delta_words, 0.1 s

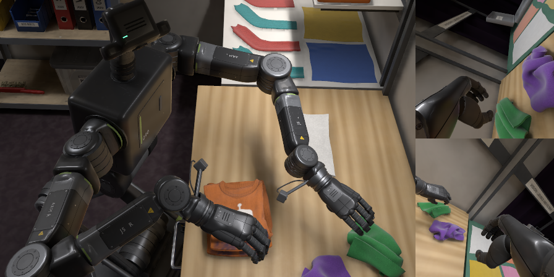R 91 928 535, 35 93 -12, 88 -37 -29, 34, tips 15 22 124, 21 71 125, 4 71 125, -13 72 122, -27 74 109. L 386 1074 677, 63 76 -20, -29 46 84, 30, tips 15 -25 124, 21 -69 125, 4 -69 125, -13 -70 121, -27 -72 109. Base. Camera 2009, 0 74 68, 100 0 0

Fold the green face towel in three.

R right 0 tipaway 0 close 1t500500500i500499500m500500500r500500500l500500500 L down 21 away 1 open 1t500501500i500500500m500501500l500500500 B500500500
